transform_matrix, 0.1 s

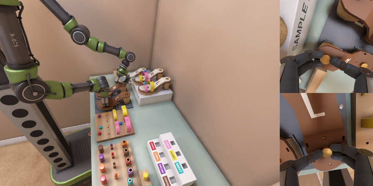R 326 -71 837, -1 -1 -100, -30 -95 1, 16, tips 0 -16 127, 12 16 130, -12 17 130. L 503 27 892, 1 0 -100, -99 -14 -1, 14, tips 0 15 127, 12 -16 130, -12 -15 130. Base. Camera 188 -795 1539, 39 66 -64, 88 -47 5
right matrix: 0.955 -0.298 -0.008 0.326 -0.298 -0.955 -0.012 -0.071 -0.004 0.014 -1.000 0.837; gripper: 0.016; thumb: 0.000 -0.016 0.127; index: 0.012 0.016 0.130; middle: -0.012 0.017 0.130
left matrix: 0.140 -0.990 0.014 0.503 -0.990 -0.140 -0.004 0.027 0.006 -0.013 -1.000 0.892; gripper: 0.014; thumb: 0.000 0.015 0.127; index: 0.012 -0.016 0.130; middle: -0.012 -0.015 0.130
base: 0.000 0.000 0.000

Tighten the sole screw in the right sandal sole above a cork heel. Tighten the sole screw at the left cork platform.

right matrix: 0.757 -0.654 0.003 0.327 -0.654 -0.757 0.003 -0.071 0.000 -0.004 -1.000 0.838; gripper: 0.001; thumb: 0.000 -0.010 0.124; index: 0.012 0.010 0.127; middle: -0.012 0.011 0.127
left matrix: -0.266 -0.964 0.007 0.503 -0.964 0.266 0.003 0.027 -0.005 -0.006 -1.000 0.893; gripper: 0.000; thumb: 0.000 0.010 0.125; index: 0.012 -0.010 0.128; middle: -0.012 -0.010 0.128
